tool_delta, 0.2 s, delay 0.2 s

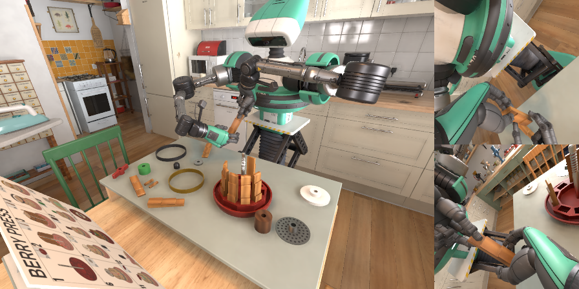R 50 353 812, 49 26 83, 75 37 -56, 44, tips 15 17 125, 23 76 125, 6 76 125, -10 41 63, -22 40 56. L 93 284 825, -45 89 -1, -49 -25 -83, 4, tips 15 -35 124, 24 -54 125, 7 -54 125, -9 -40 58, -21 -39 53. Base. Camera 595, -1 45 89, 100 3 0

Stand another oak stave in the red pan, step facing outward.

R499500495500500500501t500500500i500500500m500501500r500500503l501500503 L500500500500500500496t502479491i498510496m499510494r499499499l500499499 B500500500
